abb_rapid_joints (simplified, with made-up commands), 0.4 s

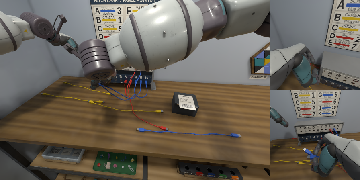R joints 152 21 -109 117 -121 74 -33, 727 125 180, 28 46 -84, 85 -53 -1, 2, tips 24 39 134, 29 68 137, 9 55 79. L joints 144 49 -103 81 -93 46 -112, 979 256 252, 19 -53 -83, -94 -34 -1, 14, tips 24 -34 133, 26 -82 135, 9 -54 93. Torso joints 287. Base. Head -5 34. Camera 264 -8 455, 83 -7 -56, -9 -100 0
T_ROB_R: MoveAbsJ [152.1,21.2,-109.3,117.1,-121.2,73.7,-32.5], v10, fine, tool0;
T_ROB_R: g_MoveTo 2.5;
T_ROB_R: Set_thumb [23.9,39.0,133.6];
T_ROB_R: Set_index [29.1,68.3,137.5];
T_ROB_R: Set_middle [8.9,55.4,78.5];
T_ROB_L: MoveAbsJ [144.0,48.6,-102.6,80.7,-93.4,46.1,-111.9], v10, fine, tool0;
T_ROB_L: g_MoveTo 14.0;
T_ROB_L: Set_thumb [23.8,-34.0,133.1];
T_ROB_L: Set_index [25.8,-82.4,135.4];
T_ROB_L: Set_middle [8.9,-54.5,93.1];
Set_torso [286.6];
Set_base [0.0,0.0,0.0];
Set_head [-4.9,33.9];

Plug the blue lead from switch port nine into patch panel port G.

T_ROB_R: MoveAbsJ [152.4,17.8,-109.5,112.4,-116.1,85.5,-22.3], v100, fine, tool0;
T_ROB_R: g_MoveTo 0.0;
T_ROB_R: Set_thumb [25.2,50.9,128.6];
T_ROB_R: Set_index [30.1,55.4,129.4];
T_ROB_R: Set_middle [9.0,55.2,78.7];
T_ROB_L: Set_thumb [23.8,-33.8,133.1];
T_ROB_L: Set_index [25.0,-81.9,134.7];
T_ROB_L: Set_middle [8.9,-54.5,92.3];
